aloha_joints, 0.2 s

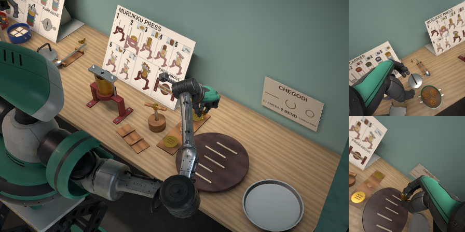R joints 116 80 -90 119 78 -76 41, 497 -305 267, 0 0 -100, 100 -1 0, 9, tips 15 32 125, 25 55 126, 6 57 125, -11 43 56, -22 42 51. L joints 99 84 -66 48 109 -89 -33, 436 649 274, -3 -29 -96, -100 9 1, 44, tips 15 -17 124, 23 -76 125, 6 -76 125, -10 -40 66, -21 -39 60. Torso joints 235. Base. Camera -387 -953 1445, 51 44 -74, 63 -78 -4
[1.721, 1.465, -1.153, 0.830, 1.896, -1.555, -0.574, 0.46, 0.015, -0.017, 0.124, 0.023, -0.076, 0.125, 0.006, -0.076, 0.125, -0.010, -0.040, 0.066, -0.021, -0.039, 0.060, 2.032, 1.389, -1.577, 2.072, 1.354, -1.322, 0.716, 0.10, 0.015, 0.032, 0.125, 0.025, 0.055, 0.126, 0.006, 0.057, 0.125, -0.011, 0.043, 0.056, -0.022, 0.042, 0.051, 0.235, 0.000, 0.000, 0.000]

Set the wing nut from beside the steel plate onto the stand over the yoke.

[1.720, 1.473, -1.153, 0.847, 1.898, -1.553, -0.567, 0.46, 0.015, -0.017, 0.124, 0.023, -0.076, 0.125, 0.006, -0.077, 0.125, -0.010, -0.040, 0.065, -0.021, -0.039, 0.060, 2.032, 1.395, -1.576, 2.074, 1.356, -1.320, 0.712, 0.00, 0.017, 0.045, 0.122, 0.023, 0.048, 0.123, 0.006, 0.053, 0.123, -0.011, 0.043, 0.056, -0.021, 0.041, 0.052, 0.235, 0.005, 0.050, 0.002]
